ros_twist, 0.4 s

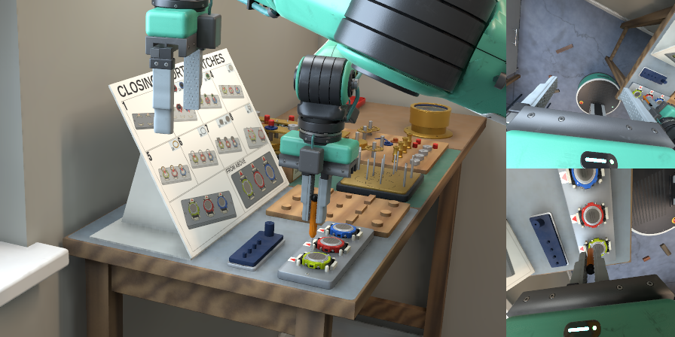R 490 -70 91, 1 0 -100, -98 21 -1, 11. L 629 217 309, 0 0 -100, 0 -100 0, 110. Base. Camera 373 1141 545, 17 -94 -30, -98 -19 4

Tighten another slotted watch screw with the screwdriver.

right_twist: {linear: {x: 0.000, y: 0.000, z: 0.007}, angular: {x: 0.01, y: 0.01, z: -1.17}}
right_gripper: {position: 0.000}
left_twist: {linear: {x: 0.000, y: 0.000, z: 0.000}, angular: {x: 0.00, y: 0.00, z: 0.00}}
left_gripper: {position: 0.110}
cmd_vel: {linear: {x: 0.000, y: 0.000}, angular: {z: 0.000}}
